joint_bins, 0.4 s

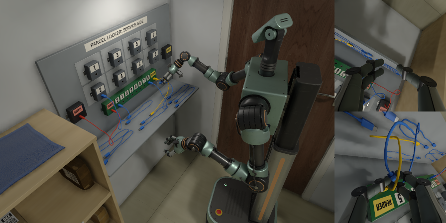R joints 38 23 80 49 -81 -103, 704 -294 980, 59 43 -69, -33 90 28, 0, tips 0 -7 142, 12 18 148, -12 1 142. L joints -20 6 137 14 -64 -68, 469 205 892, 78 -19 -60, -10 91 -41, 26, tips 0 22 145, 12 -22 147, -12 -21 146. Torso joints 681. Base. Camera 86 1007 1849, 33 -71 -62, -92 -38 -5

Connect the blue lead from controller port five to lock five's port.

130 123 196 95 97 200 0 128 137 120 128 120 122 128 120 124 128 128 128 128 128 128 54 128 128 128 128 128 128 128 128 128 128 128 128 128
